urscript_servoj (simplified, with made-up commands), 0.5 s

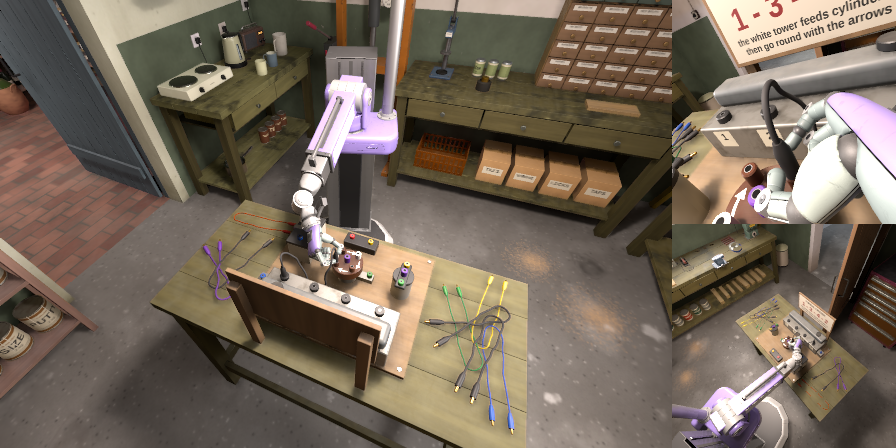R joints 13 74 53 70 -42 -16, 710 21 969, 25 82 -52, 95 -30 0, 6, tips 21 29 104, 19 66 104, 7 33 73, -8 29 66, -17 31 57. Torso joints 706. Base. Camera 1309 93 1762, -69 -9 -72, -10 99 -2
servoj([0.2294, 1.2967, 0.053, 1.2297, -0.7392, -0.2874])
rq_move(239)
set_thumb([0.021, 0.029, 0.104])
set_index([0.019, 0.066, 0.104])
set_middle([0.007, 0.033, 0.073])
set_ring([-0.008, 0.029, 0.066])
set_little([-0.017, 0.031, 0.057])
set_torso([0.706])
set_base([0.000, 0.000, 0.0000])

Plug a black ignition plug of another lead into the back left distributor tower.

servoj([0.2740, 1.3315, 0.046, 1.1739, -0.7735, -0.2243])
rq_move(202)
set_thumb([0.016, 0.021, 0.105])
set_index([0.017, 0.075, 0.105])
set_middle([0.007, 0.036, 0.085])
set_ring([-0.008, 0.031, 0.076])
set_little([-0.017, 0.032, 0.066])
